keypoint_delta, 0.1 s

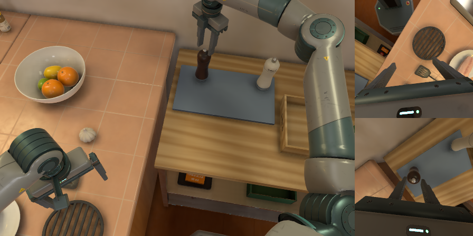R 115 784 751, -1 100 0, 64 1 -77, 50. L -251 730 191, 0 100 0, -83 0 -56, 128. Base. Camera 988, 1 87 49, 100 -1 0

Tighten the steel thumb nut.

R501453484500500501500501501 L500500500500500500500500500 B500500500
